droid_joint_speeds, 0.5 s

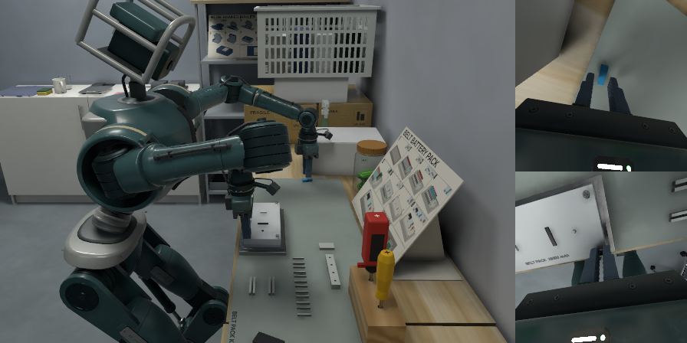R joints 106 17 -114 129 -95 66 -69, 287 -34 65, 8 1 -100, 0 -100 -1, 8. L joints 100 64 -116 84 96 -73 30, 481 433 43, 0 0 -100, 22 -98 0, 24. Torso joints 295. Base. Camera 355 -1007 643, -4 92 -38, 100 3 -1

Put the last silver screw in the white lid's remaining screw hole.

[0.00, 0.00, 0.00, 0.00, 0.00, 0.00, 0.00, 0.84, 0.00, 0.00, 0.00, 0.00, 0.00, 0.00, 0.00, 0.78, 0.000, 0.000, 0.000, 0.000]
